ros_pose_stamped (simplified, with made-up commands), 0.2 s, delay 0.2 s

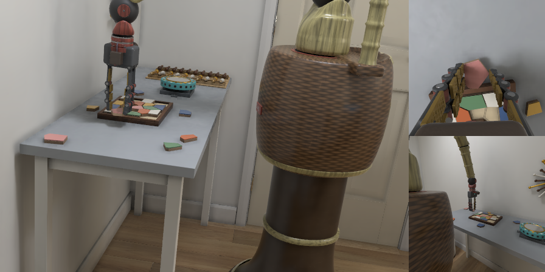R 630 0 65, 1 -1 -100, 94 -35 1, 43. Base. Camera 601 1467 457, -15 -94 -30, -99 13 10
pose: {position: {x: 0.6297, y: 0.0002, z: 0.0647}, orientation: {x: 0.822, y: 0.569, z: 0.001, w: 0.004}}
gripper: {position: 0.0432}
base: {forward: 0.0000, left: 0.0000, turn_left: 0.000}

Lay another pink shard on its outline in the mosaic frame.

pose: {position: {x: 0.6253, y: -0.0617, z: 0.0722}, orientation: {x: 0.931, y: 0.365, z: 0.000, w: 0.004}}
gripper: {position: 0.0404}
base: {forward: 0.0000, left: 0.0002, turn_left: 0.000}
